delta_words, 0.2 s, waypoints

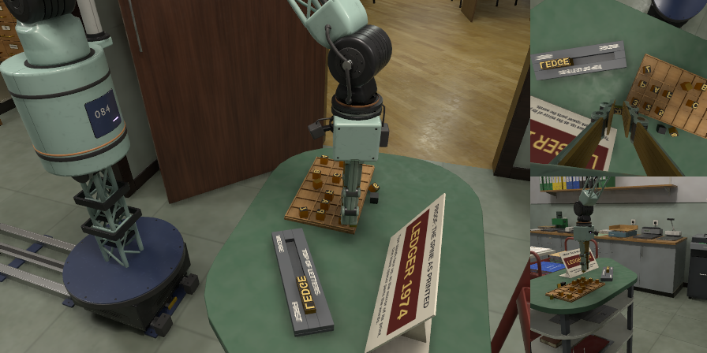R 151 561 666, 1 100 0, 14 0 99, 19. Camera 647, -3 57 82, 100 6 0

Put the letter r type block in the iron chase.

R left 35 up 6 near 34 cw 22 close 19
